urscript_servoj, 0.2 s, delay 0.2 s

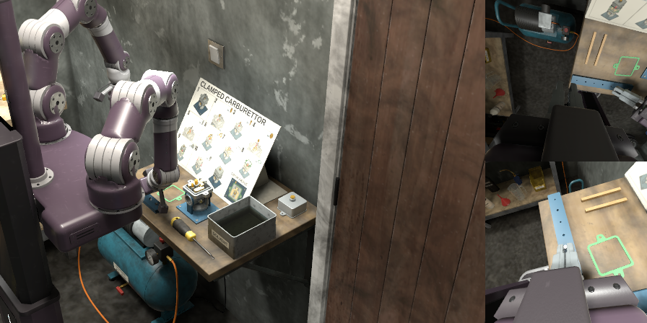R joints -35 61 31 94 -45 -49 -6, 324 145 41, 7 71 -71, 99 -10 0, 5. L joints 26 15 48 90 0 26 -26, 380 343 179, 1 0 -100, -1 -100 0, 12. Torso joints 863. Base. Camera -500 -1341 1255, 53 64 -55, 77 -63 0
servoj([-0.6171, 1.0645, 0.5463, 1.6369, -0.7789, -0.8623, -0.1096]) # right
rq_move(240) # right
servoj([0.4478, 0.2612, 0.8438, 1.5729, 0.0030, 0.4527, -0.4585]) # left
rq_move(223) # left
set_torso([0.863])
set_base([0.000, 0.000, 0.0000])

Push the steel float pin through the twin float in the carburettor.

servoj([-0.6332, 0.8851, 0.5551, 1.8170, -0.6469, -0.8266, 0.0879]) # right
rq_move(254) # right
servoj([0.4483, 0.2615, 0.8432, 1.5731, 0.0038, 0.4526, -0.4597]) # left
set_base([0.000, 0.000, 0.0002])
